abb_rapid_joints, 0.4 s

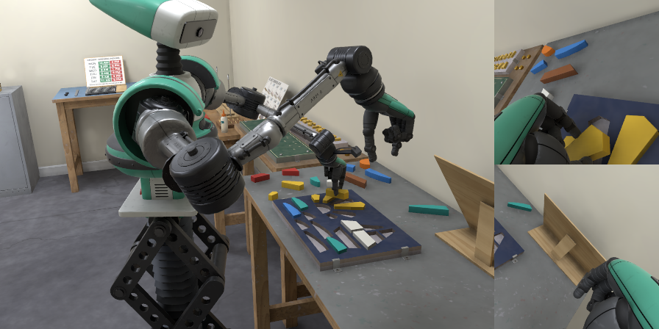R joints 72 69 -46 109 86 -80 8, 476 -261 1220, 1 0 -100, 87 49 1, 27, tips 15 18 125, 15 76 126, 7 44 74, -10 40 66, -21 39 60. L joints 61 53 -83 104 33 -94 116, 475 298 918, 2 3 -100, -47 -88 -3, 13, tips 15 -27 125, 15 -68 125, 6 -43 69, -10 -41 61, -22 -40 55. Torso joints 364. Base. Camera 233 -1201 1522, -4 95 -32, 100 2 -5
T_ROB_R: MoveAbsJ [72.5,68.6,-46.2,109.3,86.3,-79.7,7.9], vmax, fine, tool0;
T_ROB_R: g_MoveTo 26.7;
T_ROB_R: Set_thumb [15.2,18.0,124.5];
T_ROB_R: Set_index [15.1,75.8,125.7];
T_ROB_R: Set_middle [6.5,43.7,74.4];
T_ROB_R: Set_ring [-10.2,40.1,66.1];
T_ROB_R: Set_little [-21.3,39.5,59.7];
T_ROB_L: MoveAbsJ [61.5,53.5,-83.2,103.7,33.2,-94.3,116.4], vmax, fine, tool0;
T_ROB_L: g_MoveTo 13.4;
T_ROB_L: Set_thumb [15.1,-27.5,124.5];
T_ROB_L: Set_index [14.7,-68.3,125.3];
T_ROB_L: Set_middle [6.4,-43.4,68.7];
T_ROB_L: Set_ring [-9.7,-40.9,61.1];
T_ROB_L: Set_little [-21.7,-40.2,55.3];
Set_torso [363.5];
Set_base [0.0,0.0,0.0];

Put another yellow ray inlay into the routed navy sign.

T_ROB_R: MoveAbsJ [72.4,68.6,-46.2,109.5,86.2,-79.7,8.1], vmax, fine, tool0;
T_ROB_R: g_MoveTo 27.1;
T_ROB_R: Set_thumb [15.1,17.5,124.6];
T_ROB_R: Set_middle [6.6,43.7,74.1];
T_ROB_R: Set_ring [-10.3,40.4,65.8];
T_ROB_R: Set_little [-21.0,39.5,59.9];
T_ROB_L: MoveAbsJ [61.8,41.2,-84.5,98.7,32.3,-98.8,119.6], vmax, fine, tool0;
T_ROB_L: g_MoveTo 0.0;
T_ROB_L: Set_thumb [15.2,-32.0,123.7];
T_ROB_L: Set_index [15.2,-63.9,124.5];
T_ROB_L: Set_middle [6.3,-43.4,68.6];
T_ROB_L: Set_ring [-9.7,-41.0,61.6];
T_ROB_L: Set_little [-21.5,-40.2,55.3];
Set_base [0.0,-0.1,0.0];
